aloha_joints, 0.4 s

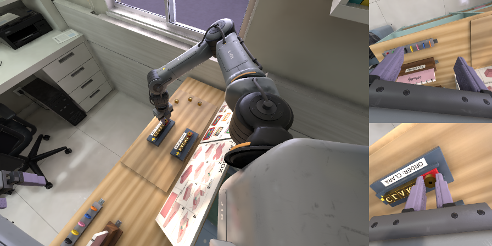R joints 84 81 -115 106 -60 -9 -28, 342 -478 72, 0 0 -100, -64 -77 0, 21. L joints 63 -23 -8 51 1 -115 156, 640 -34 330, 0 -6 -100, -74 -67 4, 94. Torso joints 660. Base. Head -81 60. Camera 170 -66 796, 7 -49 -87, -99 -15 0
[1.093, -0.401, -0.145, 0.895, 0.012, -2.006, 2.723, 1.00, 1.474, 1.419, -2.015, 1.856, -1.056, -0.161, -0.483, 0.23, 0.660, 0.000, 0.000, 0.000, -1.422, 1.050]

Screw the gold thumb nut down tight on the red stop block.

[1.094, -0.401, -0.145, 0.894, 0.012, -2.006, 2.723, 1.00, 1.401, 1.427, -1.931, 1.855, -1.063, -0.168, 0.415, 0.00, 0.659, 0.000, 0.000, 0.000, -1.422, 1.050]
